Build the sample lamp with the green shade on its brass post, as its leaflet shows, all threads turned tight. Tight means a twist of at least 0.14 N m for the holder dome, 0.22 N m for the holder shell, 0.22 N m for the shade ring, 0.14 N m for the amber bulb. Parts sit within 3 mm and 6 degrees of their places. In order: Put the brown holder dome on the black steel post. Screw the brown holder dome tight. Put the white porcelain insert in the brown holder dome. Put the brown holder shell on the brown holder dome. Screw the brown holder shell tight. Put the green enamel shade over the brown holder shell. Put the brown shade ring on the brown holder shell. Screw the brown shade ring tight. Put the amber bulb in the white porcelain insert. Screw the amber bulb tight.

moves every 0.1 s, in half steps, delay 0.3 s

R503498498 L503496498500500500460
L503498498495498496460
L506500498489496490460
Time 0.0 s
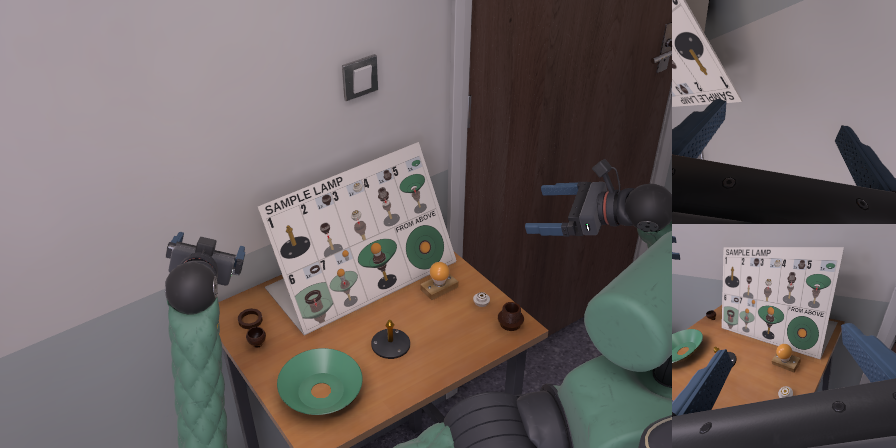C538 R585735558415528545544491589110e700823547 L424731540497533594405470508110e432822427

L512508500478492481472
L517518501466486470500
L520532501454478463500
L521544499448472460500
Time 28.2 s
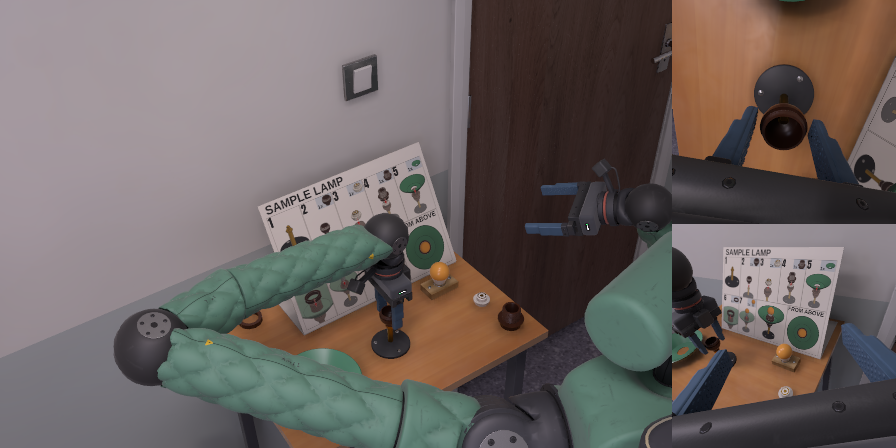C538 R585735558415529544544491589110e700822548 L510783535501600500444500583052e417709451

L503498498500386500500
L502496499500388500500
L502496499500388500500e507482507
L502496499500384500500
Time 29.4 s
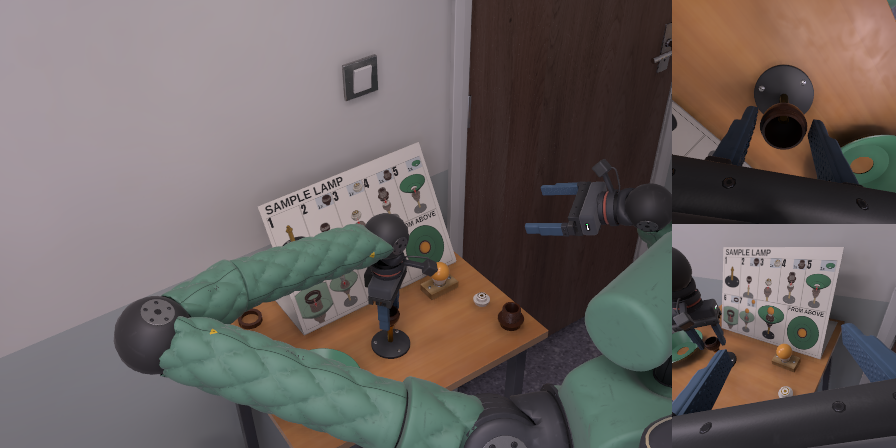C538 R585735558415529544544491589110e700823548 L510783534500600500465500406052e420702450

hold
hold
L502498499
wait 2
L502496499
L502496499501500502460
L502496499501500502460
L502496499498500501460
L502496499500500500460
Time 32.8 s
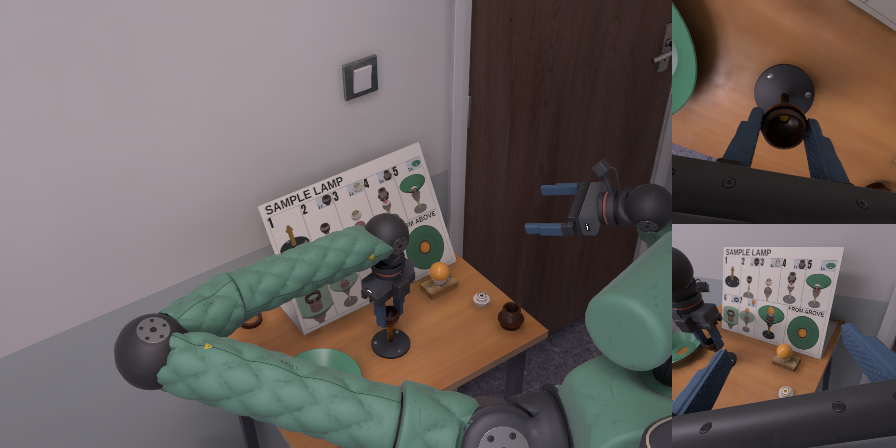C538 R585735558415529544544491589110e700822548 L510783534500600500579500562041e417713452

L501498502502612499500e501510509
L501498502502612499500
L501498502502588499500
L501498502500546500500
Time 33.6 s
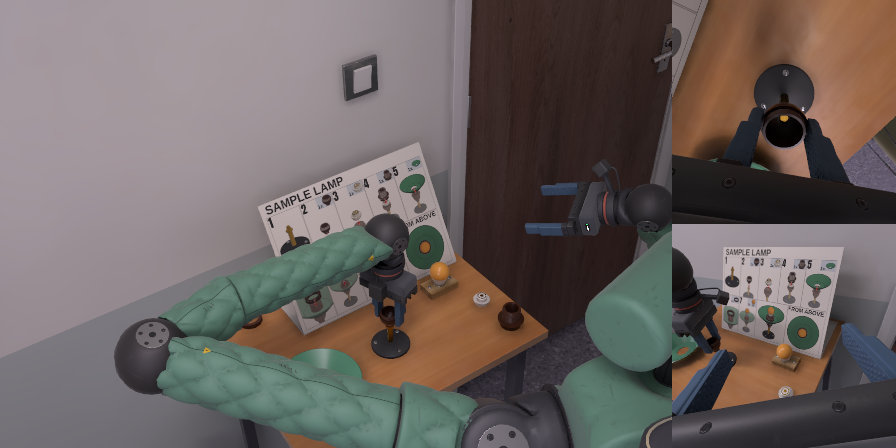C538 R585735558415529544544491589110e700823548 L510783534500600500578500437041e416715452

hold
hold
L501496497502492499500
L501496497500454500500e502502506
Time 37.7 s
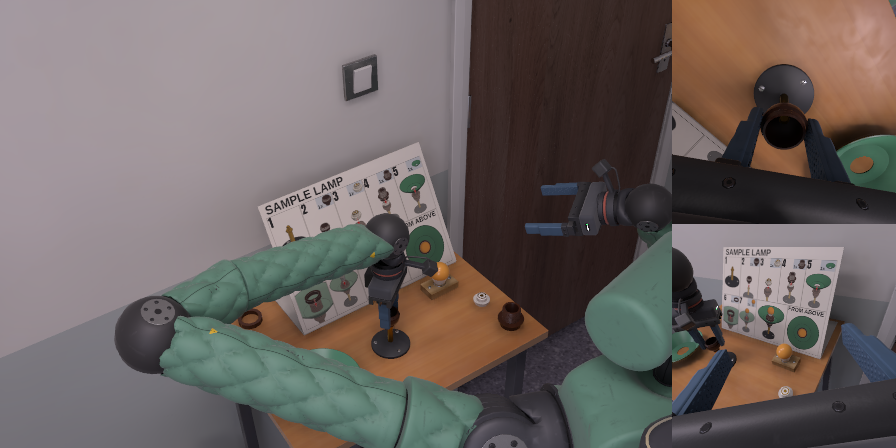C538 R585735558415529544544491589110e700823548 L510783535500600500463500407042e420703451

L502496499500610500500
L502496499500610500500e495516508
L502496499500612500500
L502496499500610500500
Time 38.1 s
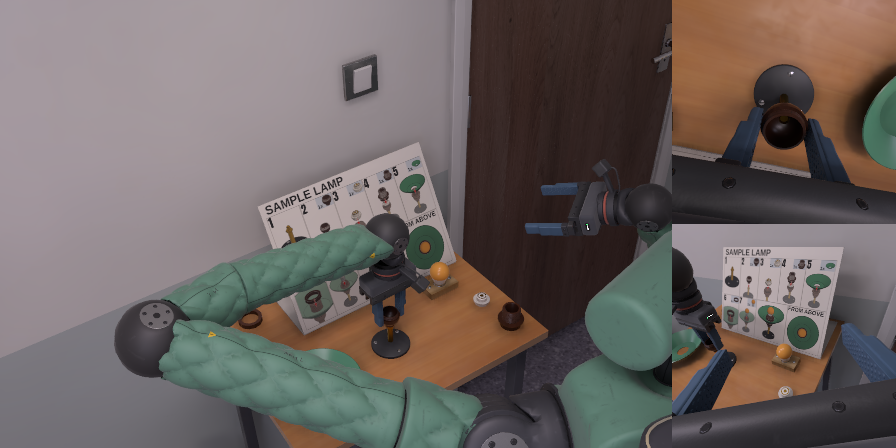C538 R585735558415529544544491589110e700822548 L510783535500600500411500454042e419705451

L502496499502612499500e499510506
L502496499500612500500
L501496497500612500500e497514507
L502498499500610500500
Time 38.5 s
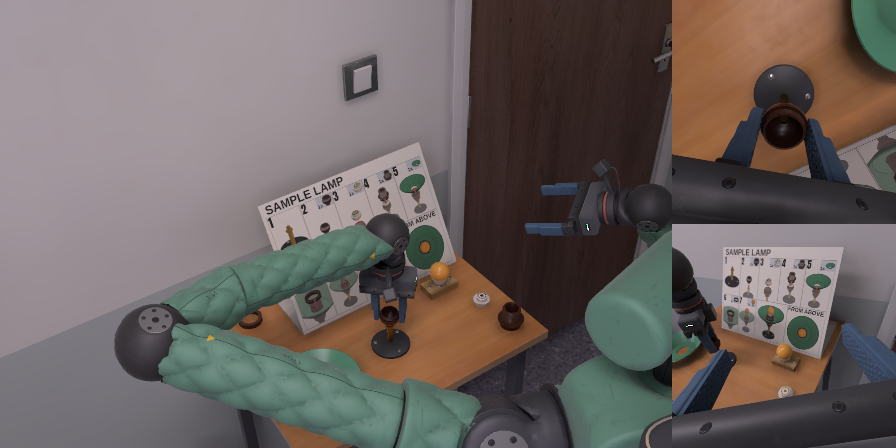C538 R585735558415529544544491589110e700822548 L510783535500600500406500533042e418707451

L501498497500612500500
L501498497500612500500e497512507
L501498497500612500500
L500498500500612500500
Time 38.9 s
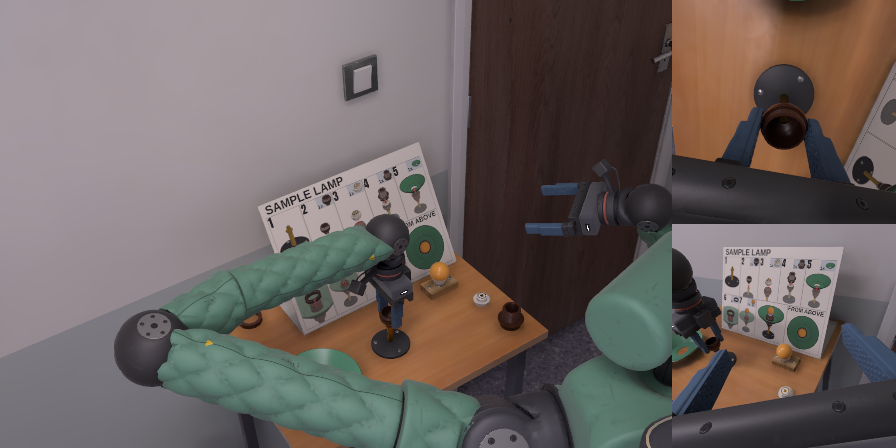C538 R585735558415529544544491589110e700823548 L510783535500600500460500592042e417710451

L500498500500612500500e499508510
L500498500500610500500
L500498500500610500500
L500498500501612502500e499510510
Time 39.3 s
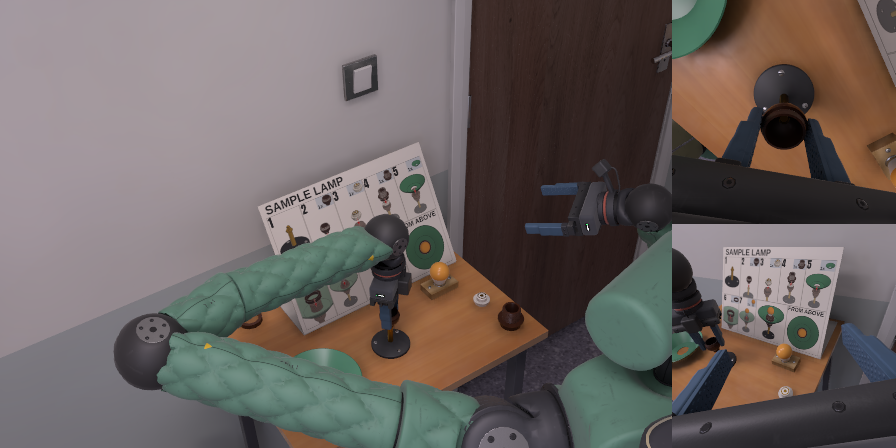C538 R585735558415529544544491589110e700822548 L510783534501600500541500591042e417712451

L500498500501610502500
L500498500500614500500
L501498497500610500500
L501496497500570500500e500506507
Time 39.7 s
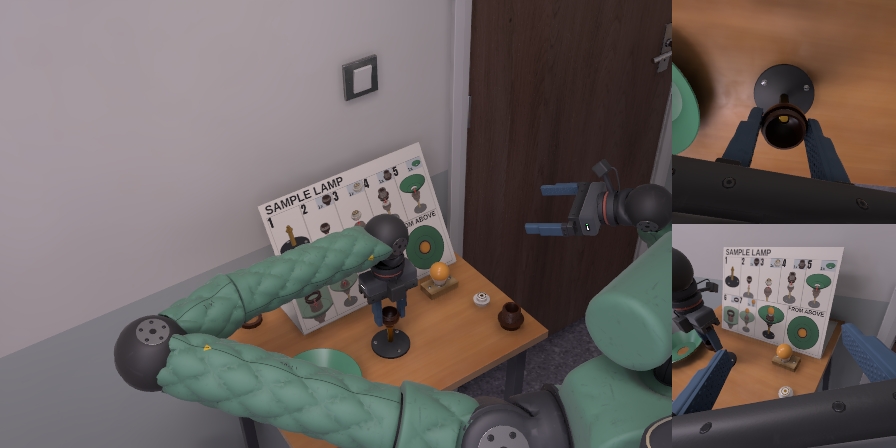C538 R585735558415529544544491589110e700823548 L510783534500600499594500534042e416714452

L501496497500532500500
hold
hold
L501498497501524502500
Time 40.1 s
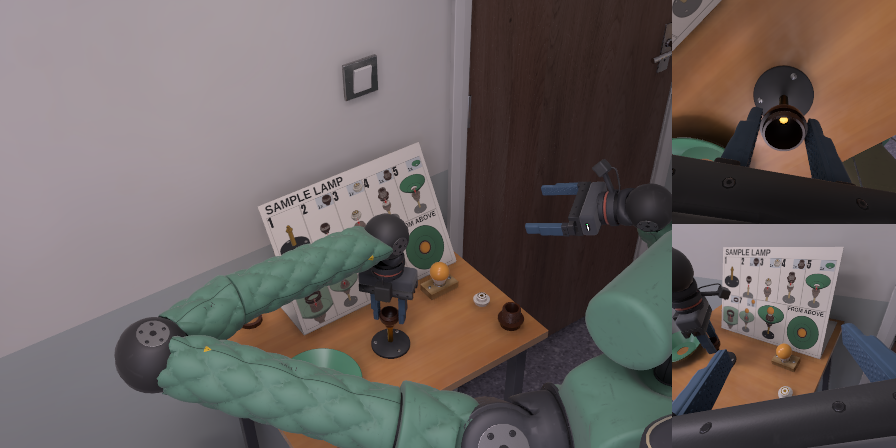C538 R586735558415529544544491589110e700822548 L510783535500600500594500465043e416715452

L501498497501544502500
L501496497500532500500
L502496499500512500500
hold
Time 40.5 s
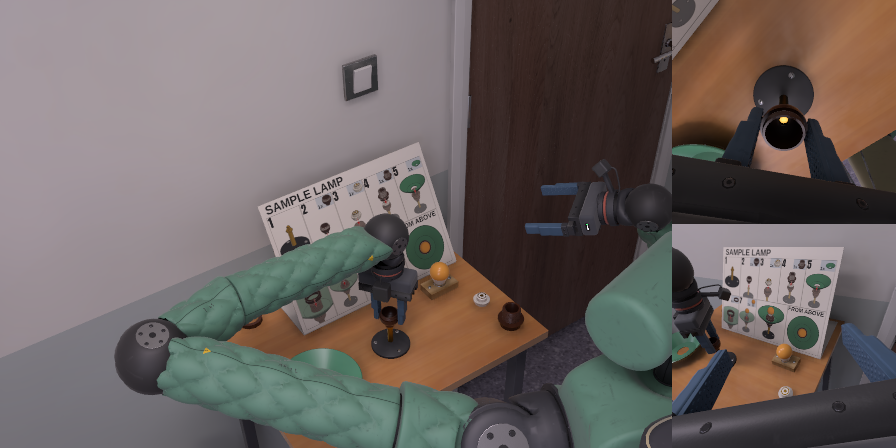C538 R585735558415529544544491589110e700822548 L510783535500600500590500456042e416716452

hold
L502496499500504500510
hold
hold
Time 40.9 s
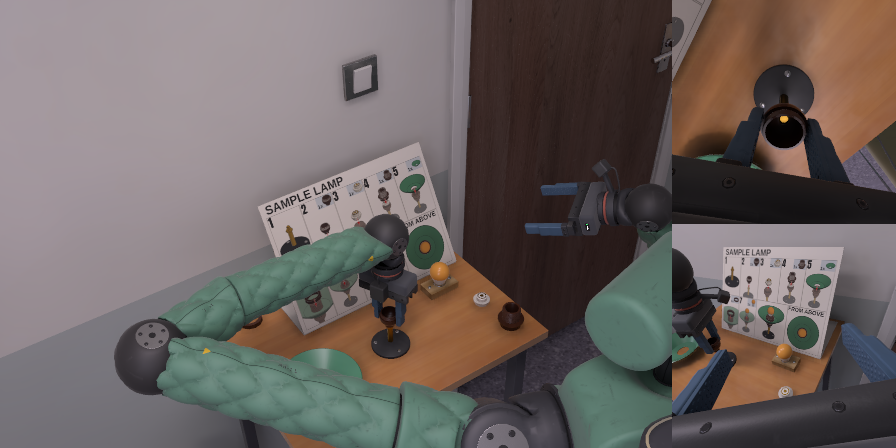C538 R585735558415529544544491589110e700823548 L510783534500600500583500445041e416716452

hold
hold
hold
R496502498495504496460 L502484499
R487508499487510492460 L499470498
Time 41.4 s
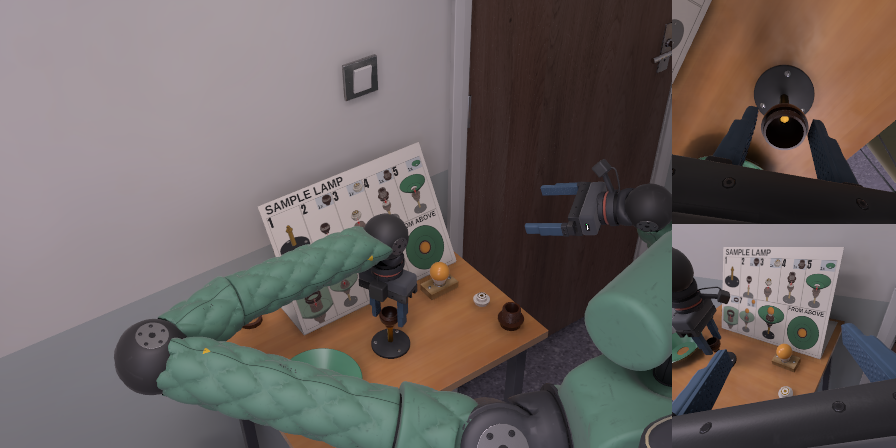C538 R585735558415529544544491589110e700823548 L510783534500600499582499443051e416716452

R477518501478520488460 L489450498502494503500
R468534502469530482471 L476434499503488505500e496500483
R460554500467540479500e449446543 L451422498507476507500
R457572500466546477500e481420548 L425424499512466511500
R461588499470548479500e505408544 L406426499515458516500
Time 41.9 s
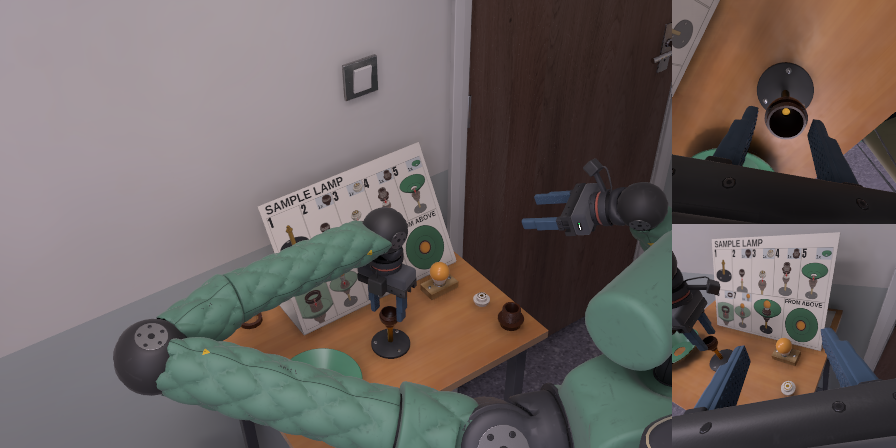C538 R582737559420537548550496587065e695819552 L509778534499600500583501444051e416714450

R465602501475550480500e508408542 L395428500518452517500
R469610501482546483500e507410536 L387434500522448515500
R471612500487544487500e500406533 L383436500523448514500
R476602499491538489500e493414529 L383442500525448512500
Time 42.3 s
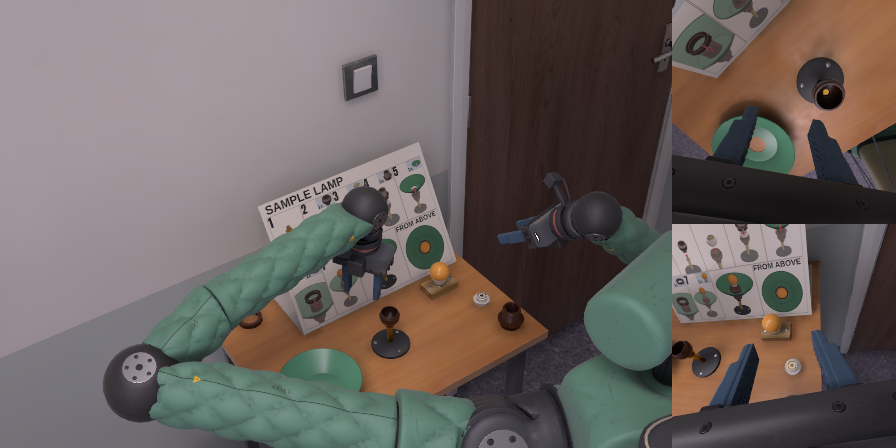C538 R573752559445560558575505566054e689803562 L494762535491599507593511465051e413719440

R480592499493532493500e485420524 L379444501528448513500
R486566497494522494500e483440518 L380450499531448511500
R493542500498514497500e487452513 L379452501534448511500
R499518498499506498500e492476505 L376458500537448509500
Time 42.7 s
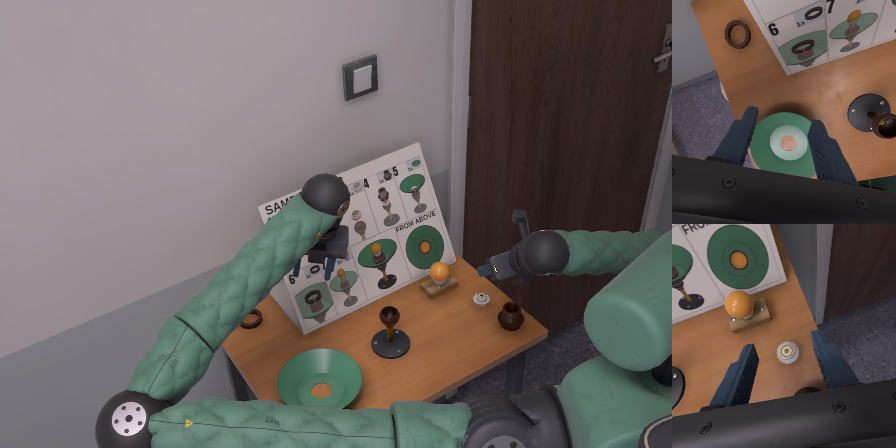C538 R566776560472571565593502537054e689783569 L469749535478596517597522505051e411731427

Re498494501 L373460499538448506500
L373466499541450504500
L374472501544452505500
L379478501543456503500
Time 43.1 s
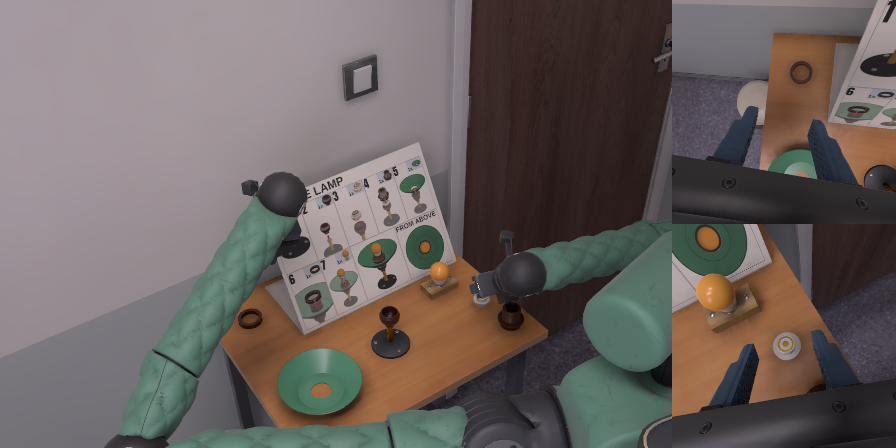C538 R564787560482573566597500526054e687772572 L443740536463589528586521546051e410744419

L390482500540462503500
L421488499530472502500
L450490500520482501500
L478492500511492502500
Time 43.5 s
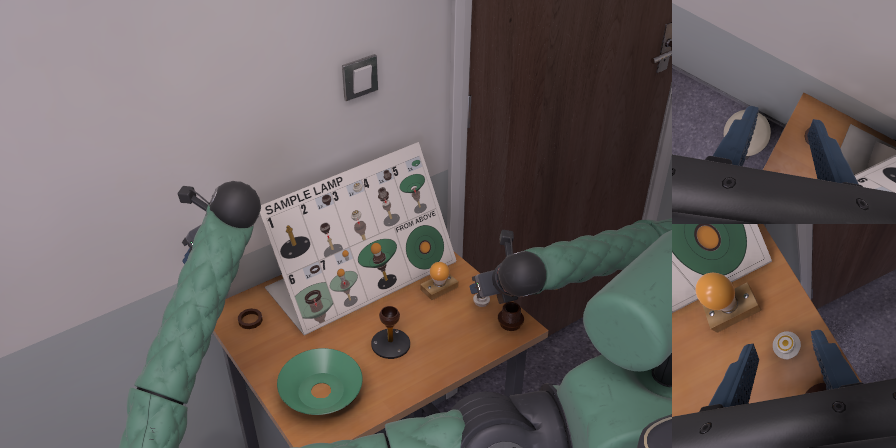C538 R564787560482573566596500526054e687772572 L415734536450578538564503577051e411757412

hold
L502496499
hold
hold
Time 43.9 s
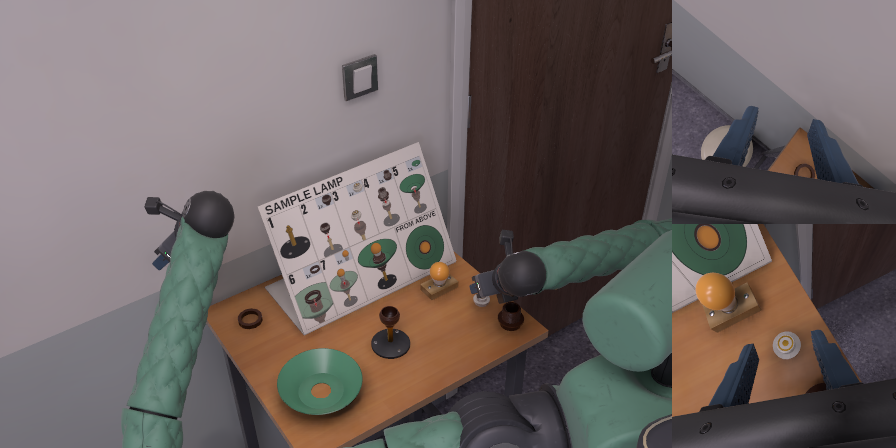C538 R564787560482573566596500526054e687772572 L403733536444571543552490585051e412762410

hold
hold
R502496496
hold
R503496498
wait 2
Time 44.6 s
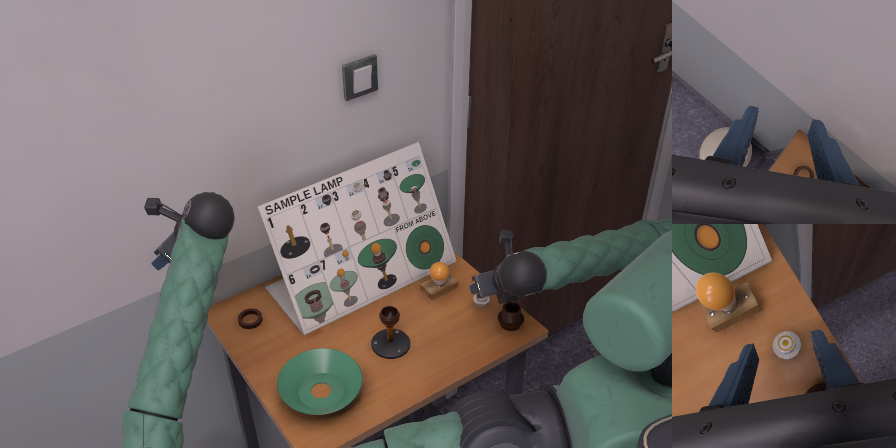C538 R564787560482573566596500526054e687772572 L403733536444571543552490585051e412763409

R499504503e498492501
R497512507e502482503
R498522511e508468505
R496528512e508464505
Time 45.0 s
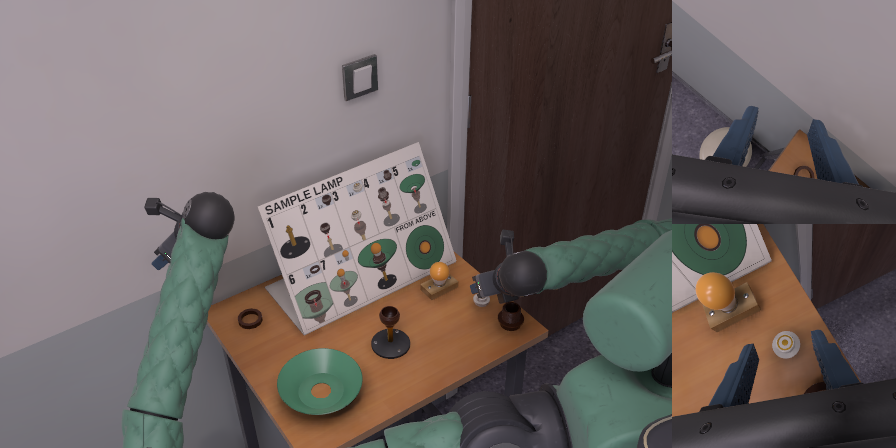C538 R564787560482573566596500526054e687772572 L403733536444571543552490585051e412763409

R495532515e505464504
R497530514e504482502
R499522510
R499512506
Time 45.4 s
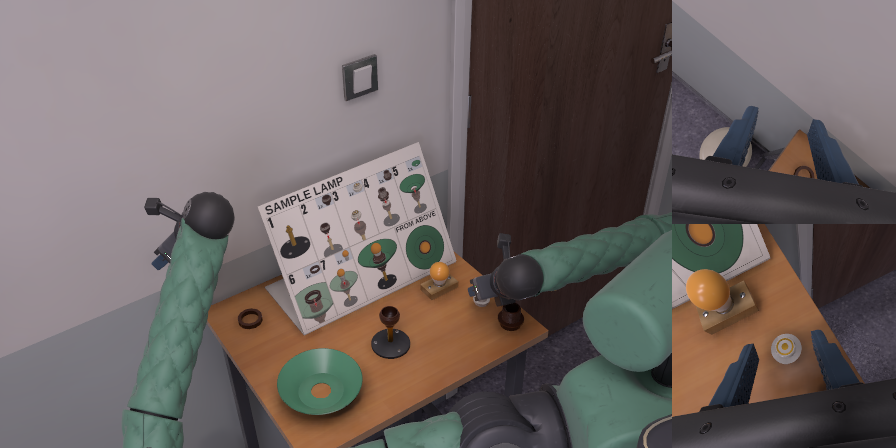C538 R563791562482573566596500526054e689766573 L403733536444571543552490585051e412763409

R501504502
hold
hold
hold
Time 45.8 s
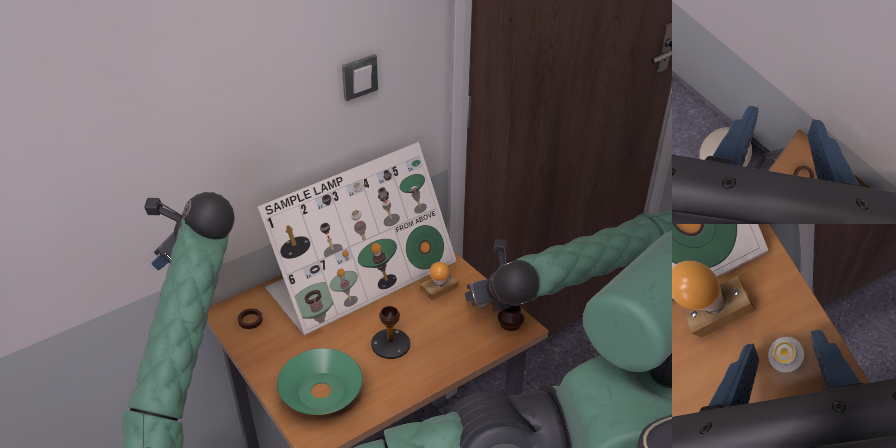C538 R562797565482573566596500526054e689764573 L403733536444571543552490585051e412763410

R502496499500500500460
R502496499500500500460
R502496499500500500460
R502498499500500500473
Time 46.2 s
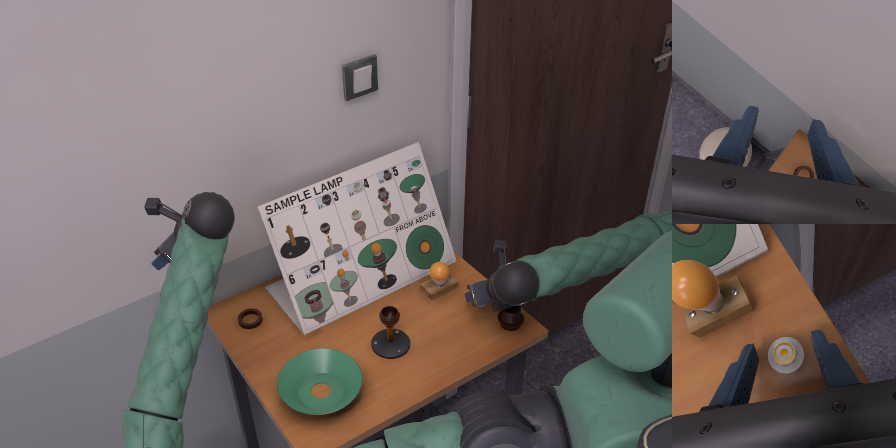C538 R562797565482573566596500526054e690764573 L403733536444571543552490585051e412763410

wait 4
R501486497
R497470495500498500500
R481450486497492499500
R463438476496484498500
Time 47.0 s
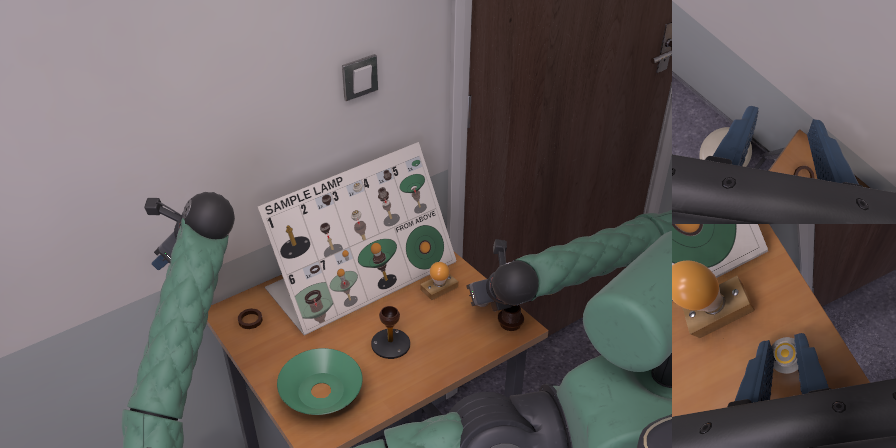C538 R562797565482573566596500526023e689764573 L403733536444571543552490585051e412763410

R435432463496474498500e446458512
R416432452494464499500e432458509
R403438444494460499500e424470509
R396444439497456499500e418476506 L503496498e499490498
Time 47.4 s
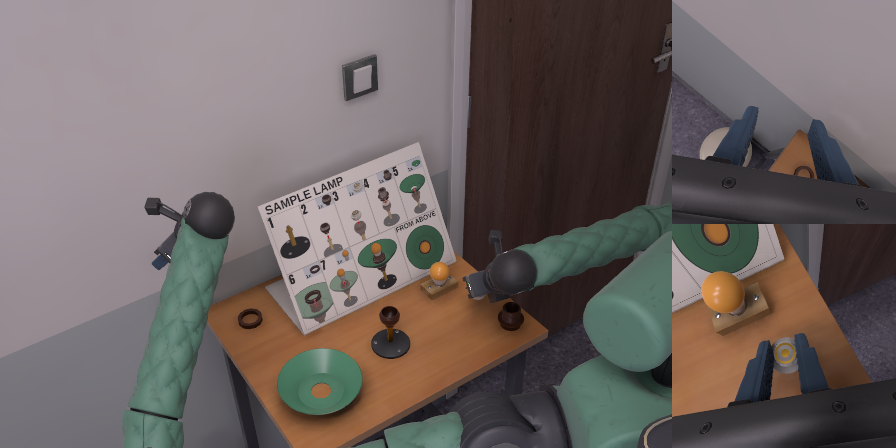C538 R558788562479574563595499532023e685759574 L403733536444571543552490585051e412763409

R389454436499452503500e416484503 Le499494498
R387456437501452504500
R397470441503456505500
R406478444504460507500
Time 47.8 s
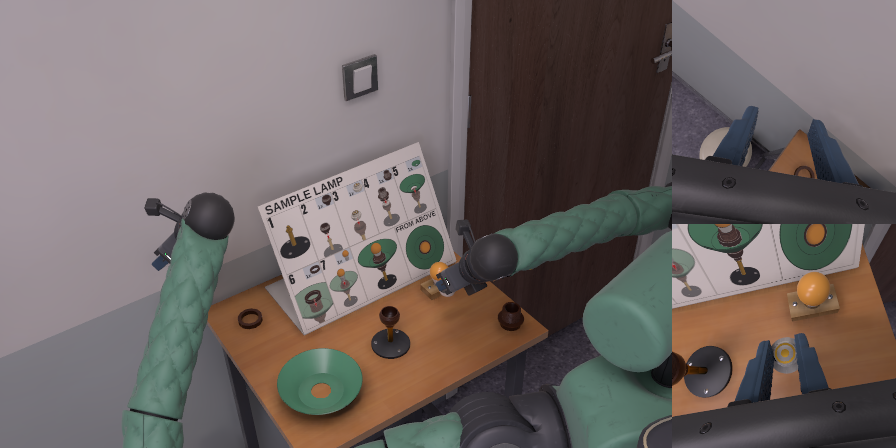C538 R538776551464577553582499557023e670751576 L403733536444571543552490585051e412763409

R428486456504468507500
R455492472503480505500
R482496488502490503500
R496496493
